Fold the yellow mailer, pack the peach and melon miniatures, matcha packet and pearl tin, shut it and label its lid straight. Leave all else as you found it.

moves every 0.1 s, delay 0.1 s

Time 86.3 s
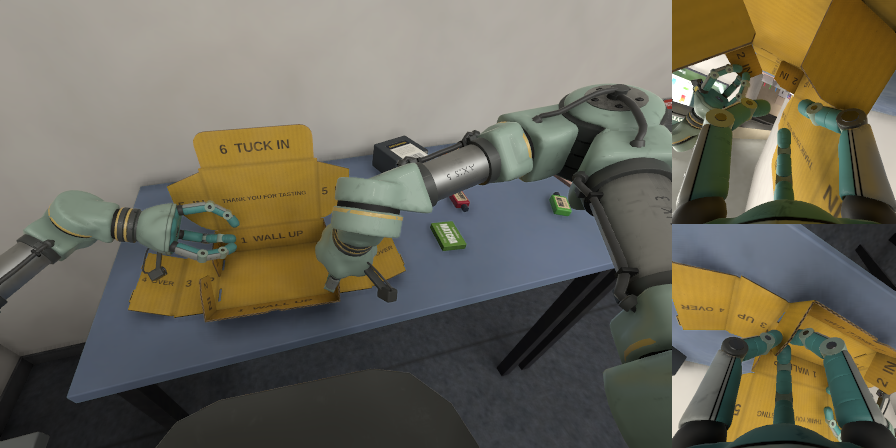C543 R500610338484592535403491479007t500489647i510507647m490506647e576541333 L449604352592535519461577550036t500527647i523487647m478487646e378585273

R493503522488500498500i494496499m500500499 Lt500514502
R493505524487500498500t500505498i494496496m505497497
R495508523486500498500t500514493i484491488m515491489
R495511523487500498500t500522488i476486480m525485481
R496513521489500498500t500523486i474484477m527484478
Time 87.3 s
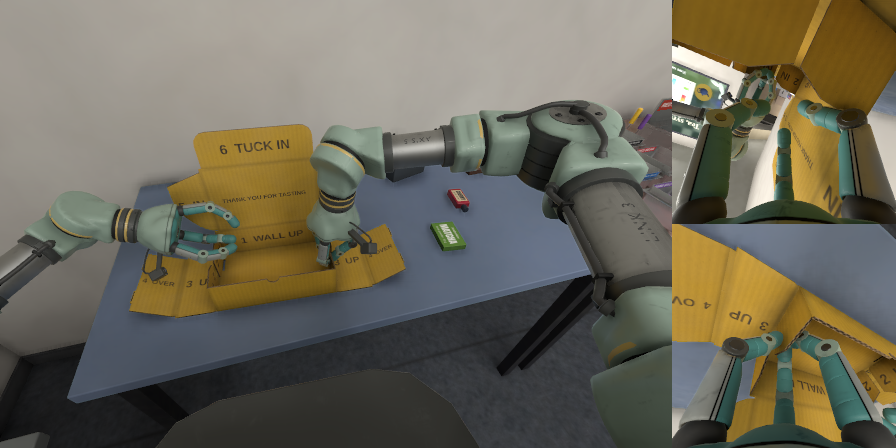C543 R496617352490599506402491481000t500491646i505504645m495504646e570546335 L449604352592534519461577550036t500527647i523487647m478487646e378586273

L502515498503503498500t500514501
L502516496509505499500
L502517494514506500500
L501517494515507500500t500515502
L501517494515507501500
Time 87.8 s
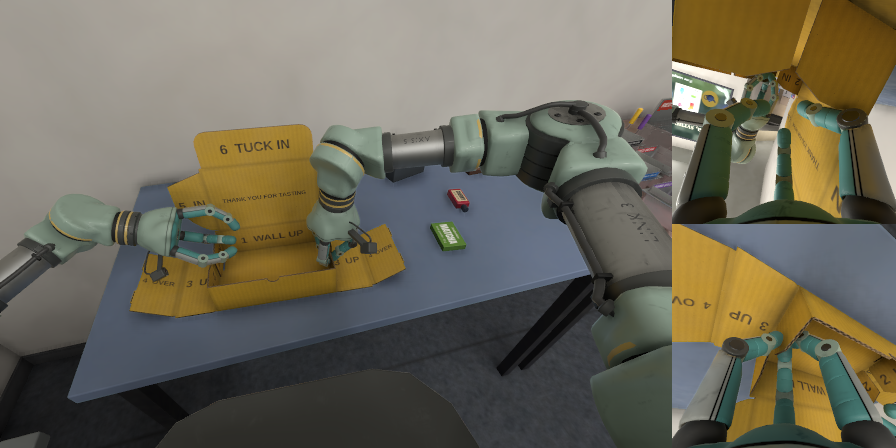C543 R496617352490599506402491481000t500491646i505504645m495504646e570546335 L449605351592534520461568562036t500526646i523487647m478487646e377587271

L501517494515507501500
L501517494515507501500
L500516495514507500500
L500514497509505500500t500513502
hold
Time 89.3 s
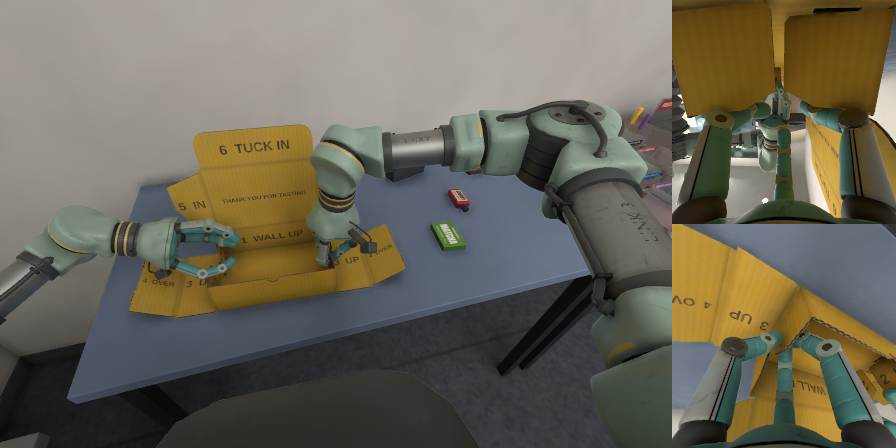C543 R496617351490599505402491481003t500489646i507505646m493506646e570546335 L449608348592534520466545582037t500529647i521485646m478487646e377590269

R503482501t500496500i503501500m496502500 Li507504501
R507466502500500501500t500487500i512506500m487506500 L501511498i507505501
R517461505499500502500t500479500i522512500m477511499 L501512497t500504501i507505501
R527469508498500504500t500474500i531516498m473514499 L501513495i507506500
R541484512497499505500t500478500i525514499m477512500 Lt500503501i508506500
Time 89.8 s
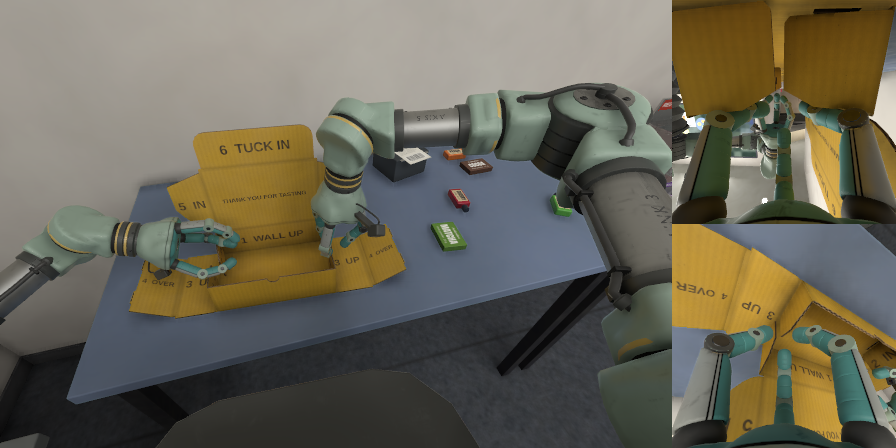C543 R501606353488599505402489481045t500469646i526515646m474515646e576540332 L449608347592534520466545582037t500528647i521485647m478487646e377590268

R550495515496499507500i514508500m487508500
R556503517496499507500i504502501m494503501 Lt500501500i510506500
R558506518496499508500
R557507518496499507500 Li511507501
R555510517496499507500 Lt500501500
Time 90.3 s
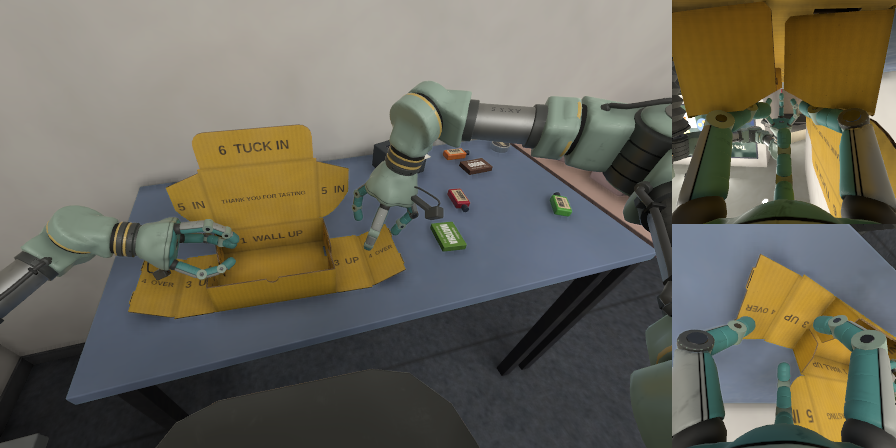C543 R525606360477597498405477480074t500455646i539523646m461522647e598544324 L449608347592534519466545582037t500529647i520486646m478487646e377589268

R549517514496500506500 Lt500499500i512507501
R542525512497500505500
R532537509 Li512507500
R523542506e508520496
R512533502500500500500e502513499 Li513507500
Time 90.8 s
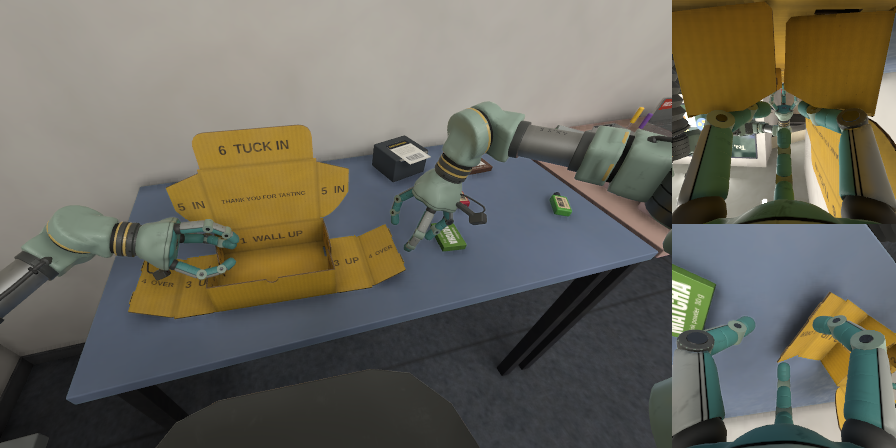C543 R542618366470595494407469481074t500455646i539522646m461522647e607553318 L449608347592534519466546582036t500527647i521486646m478487646e376589268

R505516501
Li514507501
hold
Li515507501
hold
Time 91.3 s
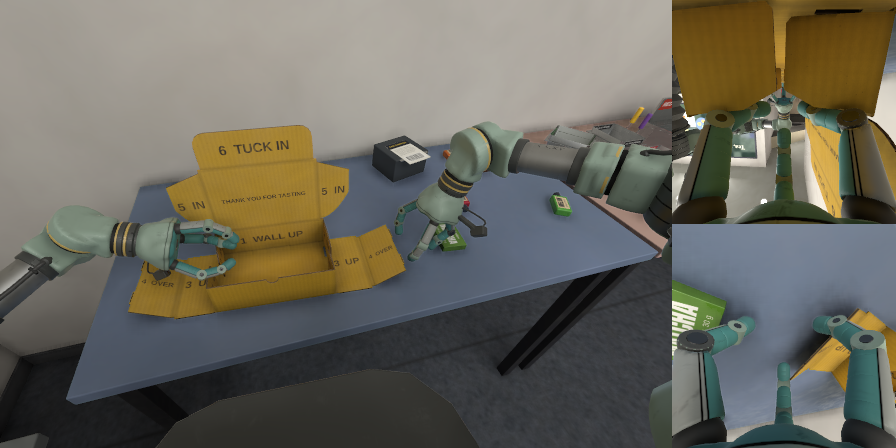C543 R544623366470595494407469481074t500455646i539522646m461522647e608554318 L449608347592534519466546582036t500527647i522486647m478487646e377589268

Li514508500
R498498499 Li514508500
hold
R498498499 Li515508500
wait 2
R492500496501500495500
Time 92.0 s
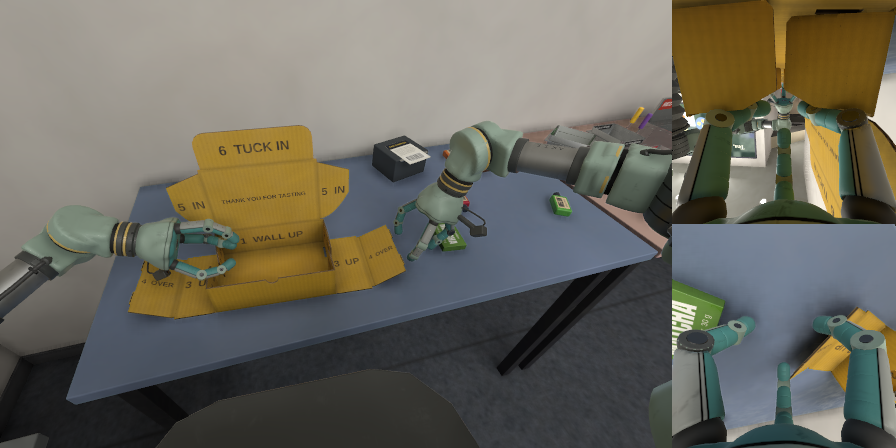C543 R543623366470595494407469481074t500455646i539522646m461522647e608554318 L449608347592534519466547581036t500527647i522487647m478487646e376589268

R487501493501500492500
R484498492500500497500 Li515508500
R487494495499500507500
R490491497498500514500
R488492497497500517500i500502500m501502500 Lt500501500
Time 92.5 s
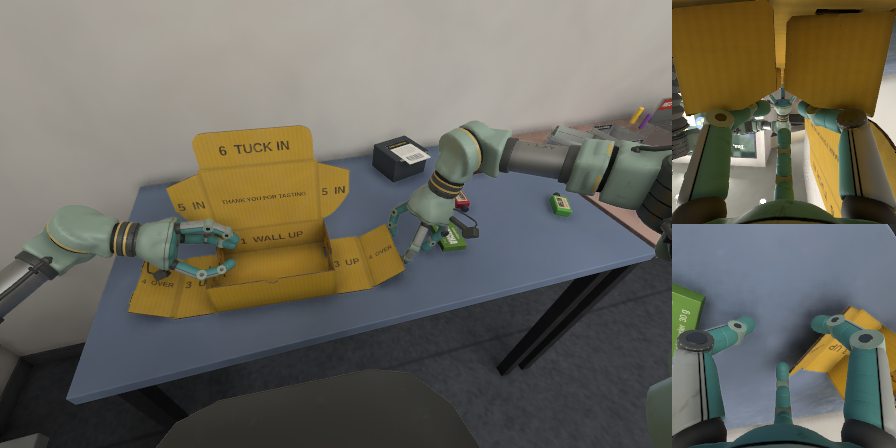C543 R539621364468594494407467482073t500455646i539521646m461520647e607554319 L449608347592534519466547581036t500526647i523487647m478487646e376589268

R476495495497500516500m501503500 Li515508500
R463496493497500515500i501502500
R458487492497500513500
R459475492497500512500m500502500
R458466492498500512500
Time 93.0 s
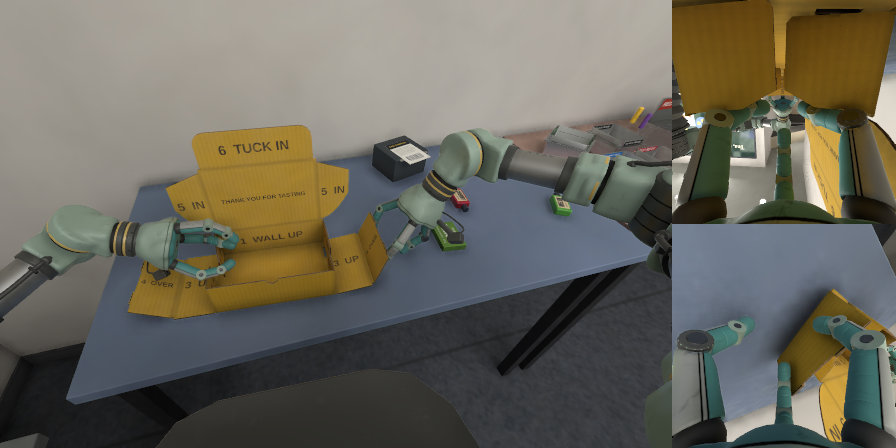C543 R525616361448585489417447484073t500455646i539522646m462522647e606559319 L449608347592535519466547581037t500526646i524486647m478487646e376589268

R453465491498500513500
R446472490498500511500
R441481489499500508500m499503500
R440494489499500504500 Lt500501501i514508500
R444503489 Li514508500
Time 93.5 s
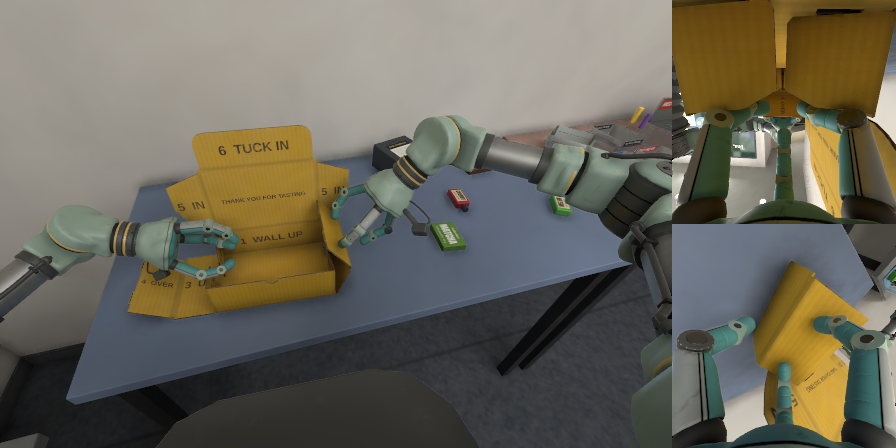C543 R501605357436576488426435485074t500455646i539523646m462523646e597560325 L449608347592535518466547581036t500525646i523487647m478487646e377589268

R462505492 Lt500502501
R481503496
R495501499i500500501m499500501 Lt500502500
Rt500501501m500499501
Rt500504500i496497500m504496499 Lt500502500
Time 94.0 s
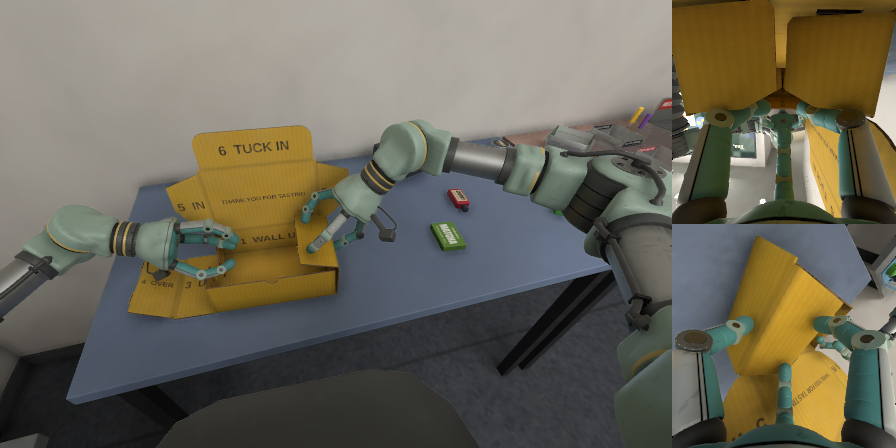C543 R492606355436576487426435486076t500454646i539523647m460525647e590561328 L449608347592535518466547581036t500526647i523487647m478487646e376589268

Rt500506500i492495499m508494499
Lt500503501
Rt500507499i493495499m507495499
Rt500508499i494496499m506495499
Rm505496499
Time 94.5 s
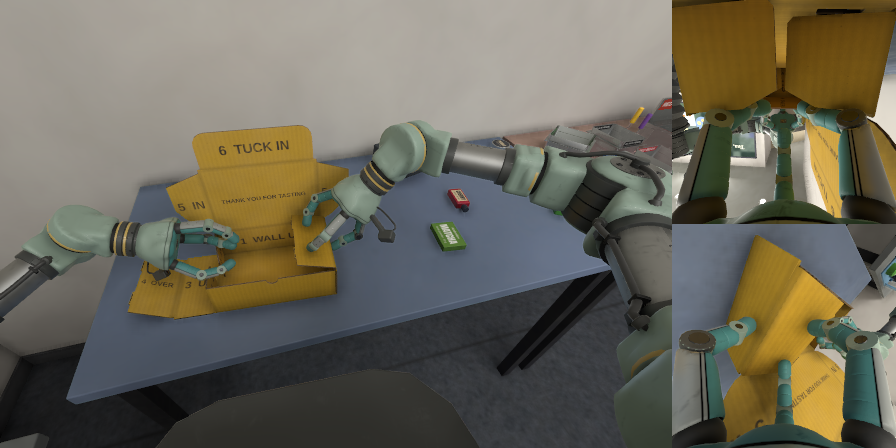C543 R492607355436576487426435486062t500457646i532519646m468519646e591561328 L449608347592535518466547581036t500526647i523487647m478487646e376589268

R498502500501500494500i496497499
R496504499503499488500t500507499
R495506499504499482500 Li513507500
R495507499504500481500e471473511 Lt500503500e504511498
R496508499503500481500
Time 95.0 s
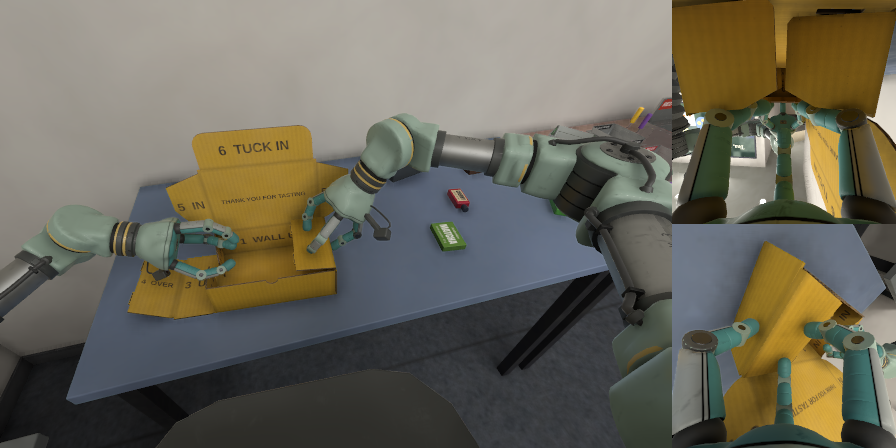C543 R491609354450586490416449483055t500461646i529517645m471517645e584554331 L449608347592535518466547581036t500526647i523487647m478487646e377589268

R497509500503500482500
R498510500503500482500
R499510500503500483500t500505500i497498500m504497500 Li514506500
R500512500503500483500
R501513500503500484500t500505500i495497500m505496499
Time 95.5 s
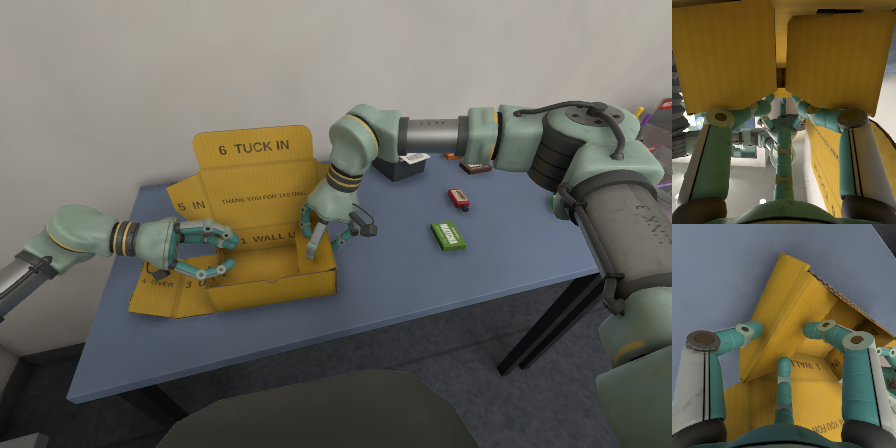C543 R491612355474596495406473481049t500466645i527516645m472516645e572545334 L449607347592535518466547581036t500527646i523487646m478487646e377589268

R501513500503500486500t500505500i494496499m507496499 Lt500503501i514506501
R502512500502501488500t500507499i493495498m508495498
R503511501502500490500t500507499i492495498m508495498 Li514506501
R504512501501500492500t500508498i491494497m508494497
R504512501501500494500t500508498i492494497m508494497 L503512498
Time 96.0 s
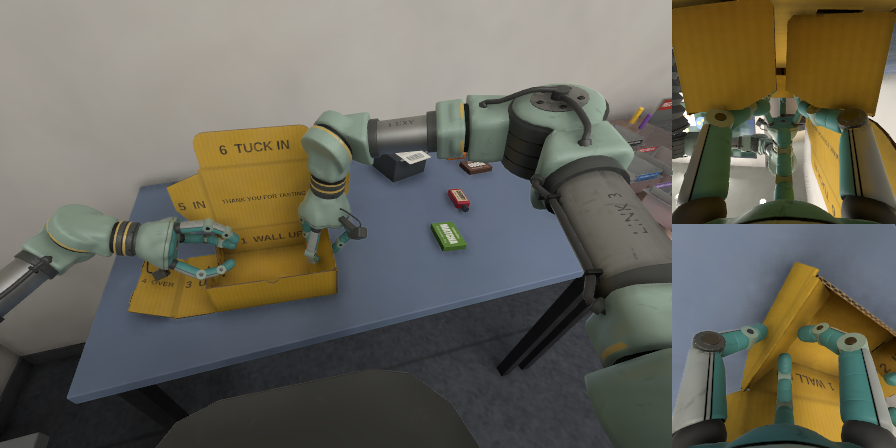C543 R492616355491600498402491480033t500472644i519513643m480513644e563542335 L449607347592535518466547581037t500527647i524487647m478487646e377589269

R504510501500500496500t500509498i492494497m508494497 L505509499i513506500
R504509501t500508499i493494498m508494498 L507506499
R505508501500500499500t500508499i493494497m507494497 L508501499i512506500
R505509500t500509498i492493496m508493496 L507492499t500501500
R506509500t500509498i492492496m508493496 L505484499t500499500i510504500
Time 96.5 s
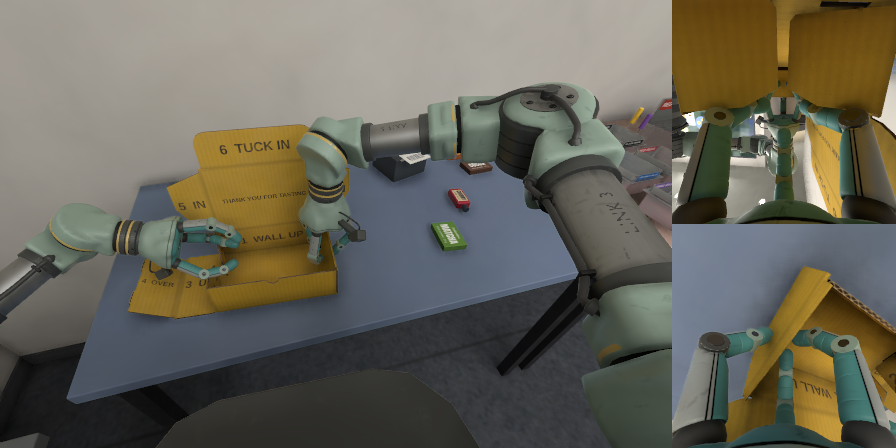C543 R494618355495600499402495481021t500479643i513511642m486511643e562541335 L451606347592534518466548581041t500529647i529491647m478487646e378589269

Ri491492495m509492495 L503484499t500498499i507504499
Rt500508498i491491495m509491495 Li495497500
Rt500508498i491490494m509490494 Lt500498500i490496500
Rt500509498i491489494m509489494 L501498500t500499500i490495500
Rt500510497i491489493m509489493 Li493496500
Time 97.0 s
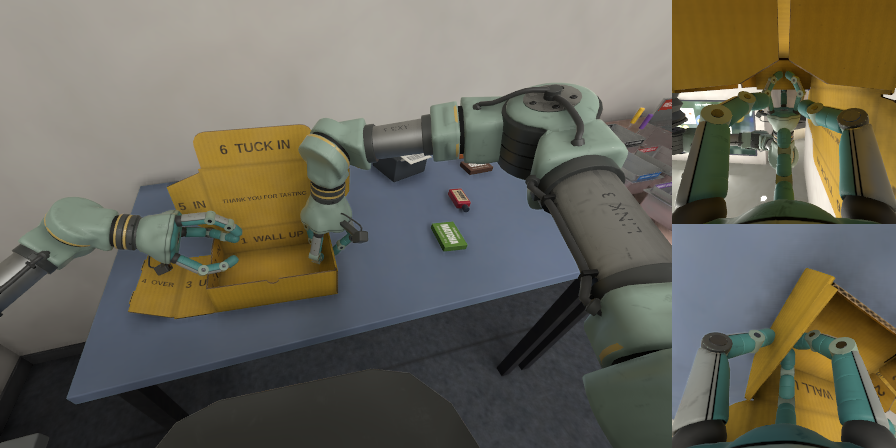C543 R495618355495600499402495481017t500481642i510512642m490512642e563542335 L452603347593533519467547582038t500527647i527489647m478487646e377588268

Ri490488493m510488493
Rt500511496i490488492m510488492
Ri489487492m511487492
Rt500512495i489487491m511487491 L502499500
hold
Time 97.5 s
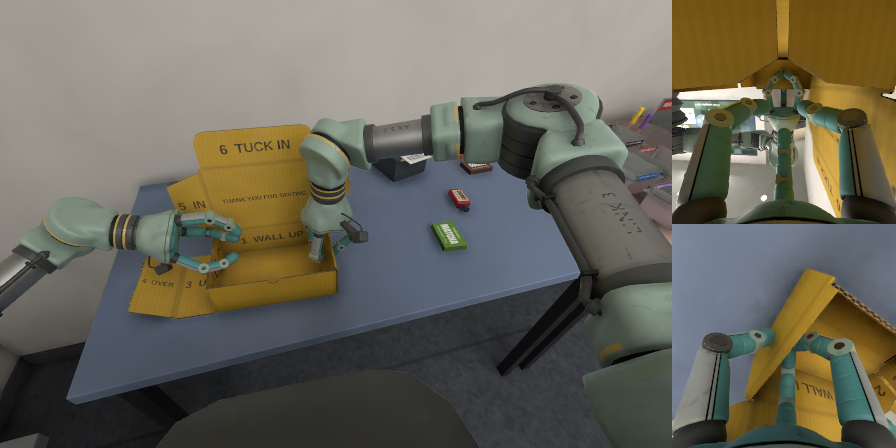C543 R495618355495600499402495481014t500481642i507511641m492511641e563542335 L452603347593533519467547582037t500526647i524487647m478487646e377588268

hold
L501499500
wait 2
R501507500t500511496i491488492m509488492 L508495501498500507500
R500507499t500503500i501494499m500494498 L515492502497500513500
R499507499t500493504i513501504m487501504 L521488504497501518500
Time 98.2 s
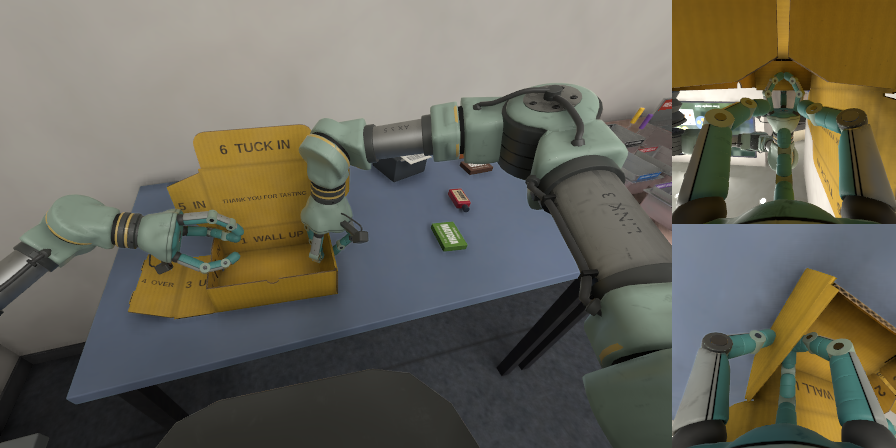C543 R494618355495600499402495481014t500481642i507511640m493511641e563542335 L454601347590539518464546581037t500526647i524487647m478487646e377585271

R498507499499500501500t500489505i519505506m481504506 L522491504497501519500
R497506499t500488504i522505506m480507506 L526494504497500519500
R498502499t500491502i518505504m482505504 L531500504497500517500
R499498498t500497500i513503502m487503502 L539507505497500515500
R499498498t500501500i509501502m497500501 L544515506498500513500
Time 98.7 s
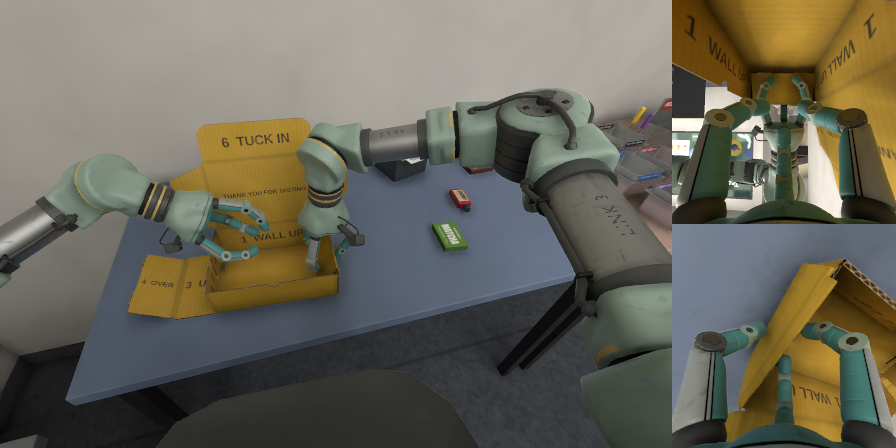C543 R493620354494600498402494481051t500468647i530517647m470517647e562543334 L466601349577562515453539579037t500526647i524487647m478487646e383574282

R498498499i505500501m501498500 L545524506498500511500
R498499499500500501500i501499500m504497499 L540531506499500508500
Rt500503499i497499498m505497498 L530540505499500505500
R499499498t500511496i483492494m515491494 L523544503499500503500
Rt500518493i474487489m524486489 L524536502m497498501
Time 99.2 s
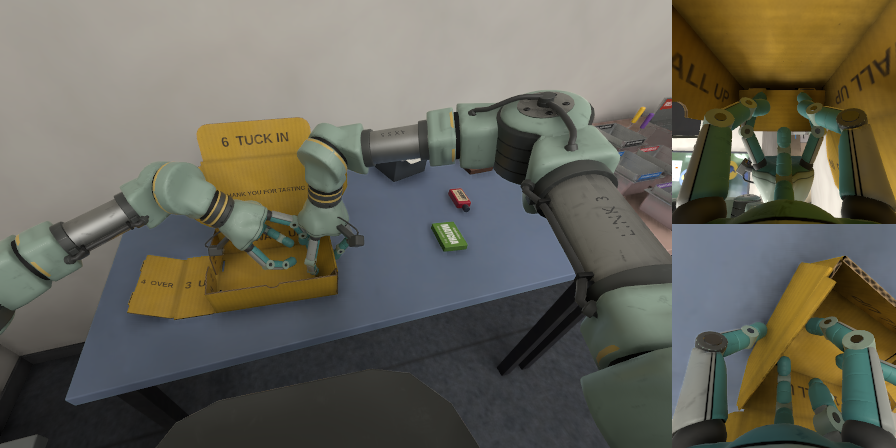C543 R492620354492600498402491481047t500471646i530516646m474516646e562544334 L481616352569571513449536578036t500526647i523487647m479488646e394578291

Rt500520492i474486488m524485488 L524523502
Rt500516494i485490493m515490493 L520509502
Rt500511497i498497501m502496500 L515506501
Rt500507498i506502504m495501503 L510509499
R498497499t500506499i509504505m492503504 L507512499500500501500m493497504
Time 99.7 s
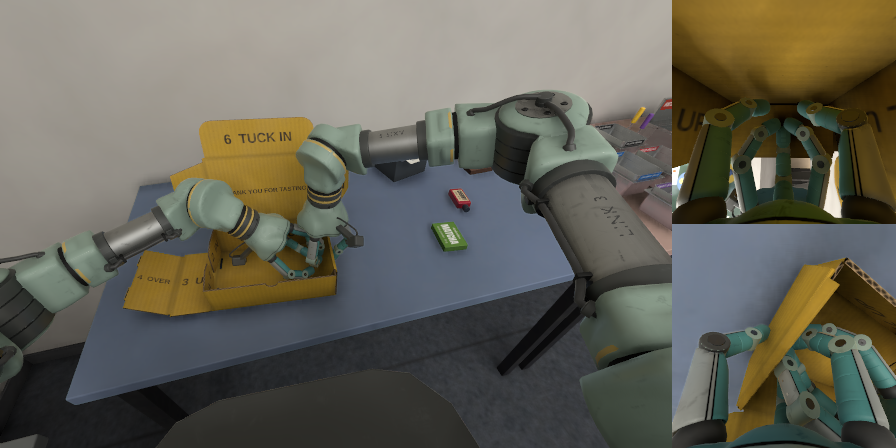C543 R493621354493600498402493481020t500473646i512507641m489507641e562544335 L488622354569571513448535578032t500526646i523487647m484489643e400581294

Rt500505499i509505504m492504503 L505511498m490496505
Rt500497501i512507505m485508505 Lm488495506
Rt500497500m489506504 L505505498m486494507
Rm493504502 Lm484492507
Lt500502501m483491506
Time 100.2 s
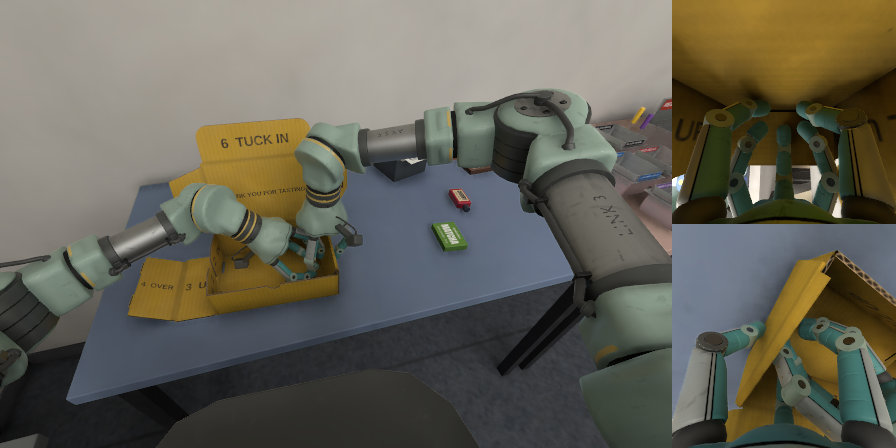C543 R492620354493600498402493481045t500467648i525515647m474515647e561543335 L488624354569571514448535578030t500525646i523486647m484491644e400582294

Rt500502499i501500500 Lm482491506
R501499499500500501500t500503499 Lt500503501m481490506
R502496499499499504500t500504498 L505503498499499501500i501501500m479489506
R503493499499498508500t500505498 L505502497499497501500t500504502m478489506
R504491500498498511500t500506498 Lt500505502m477488506
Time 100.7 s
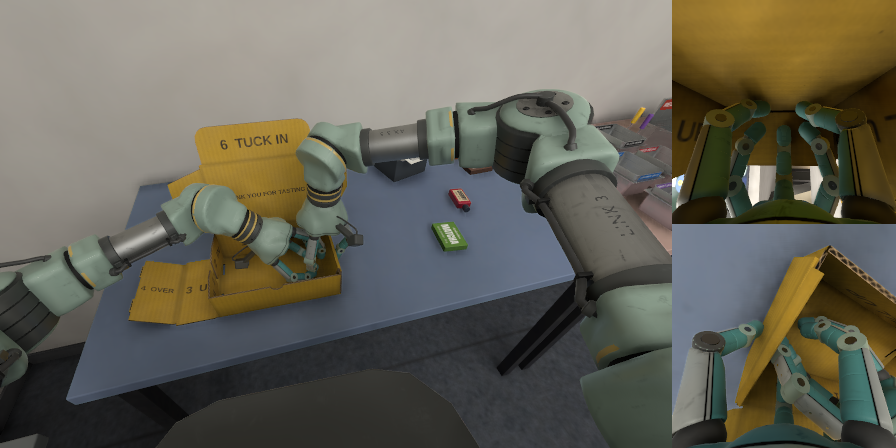C543 R492619354490599498403490480048t500464647i526515647m474515647e564544334 L488624354568572515447535577032t500524646i522486646m481489646e400582294

R503489500498498513500t500509498 L504502498t500506502i502501500m478488505
R503485499497498516500t500511498 Li502501500m479488504
R503481499496499520500t500512497 Lt500507502m479488504
R503478500495500523500t500514497 Lt500508502m479488503
R504479500495500524500t500516496 Lm481489503
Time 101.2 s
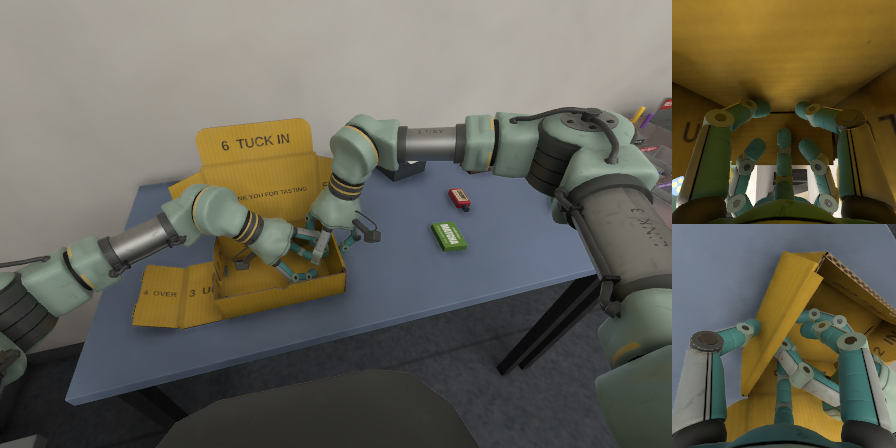C543 R494615354466594492409465480049t500462648i526515647m474515647e578550332 L488623354568572516446535577035t500524646i522487646m476486647e399582294

R504481500496500524500t500517495 Lt500509503i503501501
R504484500496500524500t500519495 L502504498499500500500t500509503
R503487500495500524500t500520494 Li504501501m483490503
R503490500495499524500t500521494 Lt500510503
R503493500495499525500t500522493 Lt500511503m484490503
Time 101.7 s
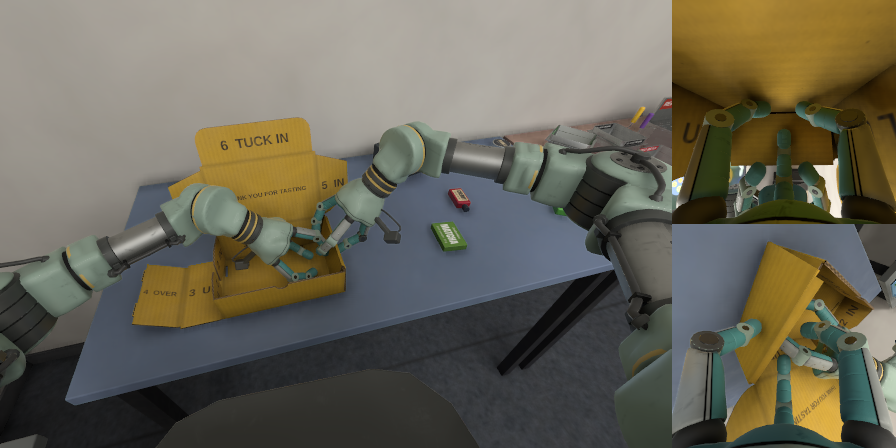C543 R496610355436575485426434484049t500463648i526515647m474515647e593562326 L488623354568571516446535577036t500524646i522487646m476486647e399582294

R503495500496500525500t500524492 L502504497
R503496499496500525500t500524492 L502501497t500512504i505501502m484491503
R502497499496500524500t500524492 L503499498
R500498499495500524500t500523492 L503499498m485491503
R500501499495500522500t500521493 Lt500511502
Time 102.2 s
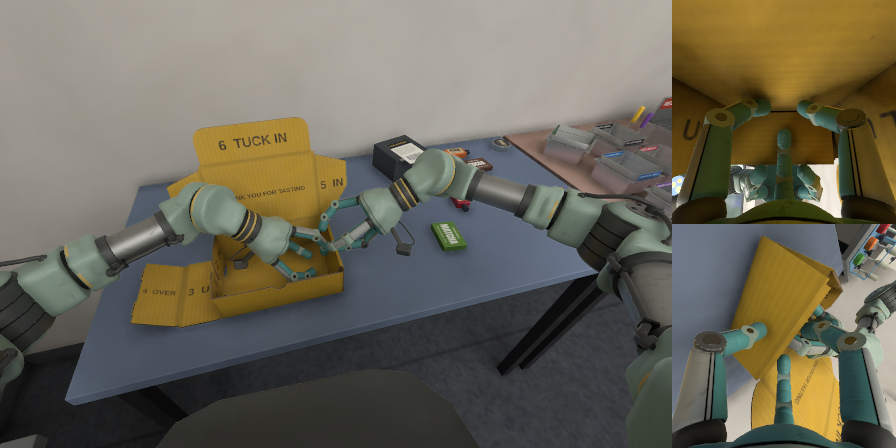C543 R498610356415549481453413489042t500474645i526515647m474515647e600577319 L488623354568572516445535576039t500529648i524488647m476487647e399581294

R499504498496500520500t500516494 L504501498m485490503
R498507498497500516500t500511496 L504503498t500506501i501499500
R496509497499500509500t500505499 L504504498t500504501i500499500
R495511497500499502500t500502501 L504505498t500503501i498499499
R495513497501499497500t500497502 Lt500502500i497499499
